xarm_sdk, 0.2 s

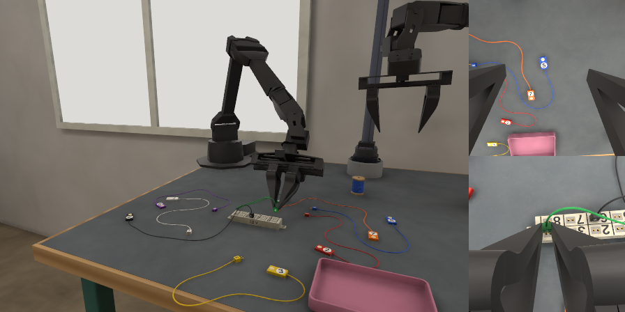R 444 -118 39, 67 5 -74, 7 -100 -1, 7. L 290 76 185, -4 4 -100, 0 100 5, 66. Camera 944 67 258, -85 -48 -22, -49 87 -1
right.set_servo_cartesian([443.5, -118.5, 39.3, -179.5, -42.1, 3.6])
right.set_gripper_position(88)
left.set_servo_cartesian([290.4, 76.1, 184.8, 177.4, -2.3, -179.7])
left.set_gripper_position(850)

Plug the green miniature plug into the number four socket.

right.set_servo_cartesian([443.3, -118.8, 37.4, -179.4, -42.3, 3.4])
right.set_gripper_position(26)
left.set_servo_cartesian([290.4, 76.1, 184.8, 177.5, -2.2, -179.8])
